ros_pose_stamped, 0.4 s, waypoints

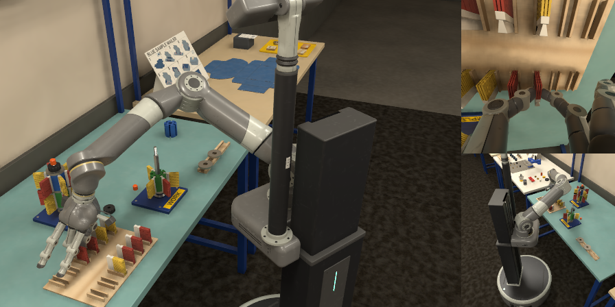R 289 616 67, 11 21 -97, -56 82 11, 4, tips 0 -15 175, 30 115 165, 0 12 177, -30 120 161. Base. Camera -800 831 986, 70 -49 -51, -58 -82 -1
pose: {position: {x: 0.2892, y: 0.6161, z: 0.0673}, orientation: {x: -0.286, y: 0.951, z: 0.084, w: 0.085}}
gripper: {position: 0.0037}
thumb: {thumb_x: 0.0000, thumb_y: -0.0147, thumb_z: 0.1750}
index: {index_x: 0.0303, index_y: 0.1155, index_z: 0.1648}
middle: {middle_x: 0.0000, middle_y: 0.0123, middle_z: 0.1774}
ring: {ring_x: -0.0303, ring_y: 0.1198, ring_z: 0.1610}
base: {forward: 0.0000, left: 0.0000, turn_left: 0.000}

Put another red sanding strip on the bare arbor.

pose: {position: {x: 0.2911, y: 0.6155, z: 0.0935}, orientation: {x: -0.286, y: 0.951, z: 0.084, w: 0.085}}
gripper: {position: 0.0000}
thumb: {thumb_x: 0.0000, thumb_y: 0.0037, thumb_z: 0.1660}
index: {index_x: 0.0303, index_y: 0.1085, index_z: 0.1692}
middle: {middle_x: 0.0000, middle_y: -0.0173, middle_z: 0.1613}
ring: {ring_x: -0.0303, ring_y: 0.1073, ring_z: 0.1700}
base: {forward: 0.0004, left: 0.0000, turn_left: -0.001}
